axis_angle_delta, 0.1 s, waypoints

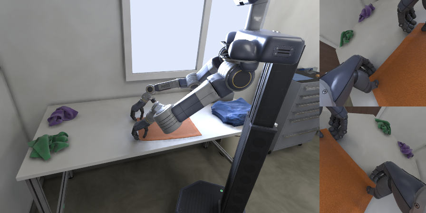R 623 -125 816, -2 -2 -100, 73 69 -3, 23, tips 16 26 124, 21 65 125, 4 63 125, -12 60 122, -28 65 109. L 525 59 815, -3 -1 -100, -98 -21 3, 26, tips 15 -26 124, 21 -68 125, 4 -66 125, -13 -61 122, -28 -64 109. Base. Camera 169 891 1491, 25 -85 -46, -95 -30 4

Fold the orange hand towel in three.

right position: -0.3 -0.3 -0.4; rotation: 0.78 -0.21 0.59 0.2; gripper: 1.5; thumb: -0.1 0.4 0.0; index: 0.0 -0.4 0.0; middle: 0.0 -0.5 0.0; ring: 0.0 -0.6 0.0; little: 0.0 -0.5 0.0
left position: -0.3 0.0 -0.3; rotation: 0.67 -0.74 0.05 0.1; gripper: 2.0; thumb: 0.0 -0.2 0.1; index: 0.0 0.3 0.1; middle: 0.0 0.4 0.1; ring: 0.0 0.6 0.0; little: 0.1 0.6 0.0
base: 0.0 0.0 0.0
